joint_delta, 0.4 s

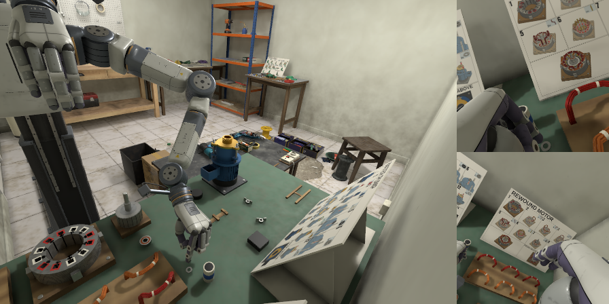R joints 141 -2 -111 103 -80 66 -79, 440 115 430, 0 0 -100, 100 0 0, 96, tips 15 -12 123, 21 106 124, 4 106 125, -13 107 122, -28 104 102. L joints 61 52 -108 92 -21 -39 138, 600 261 35, 38 -27 -88, -92 -25 -32, 0, tips 21 -44 80, 17 -47 124, 6 -44 74, -10 -40 67, -22 -39 60. Torso joints 747. Base. Camera 920 115 537, -69 54 -48, 59 81 6

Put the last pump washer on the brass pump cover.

Rr500500500 L495499504493491508507500t500500500i500499501m500500500r500500500l500500500 B500500500
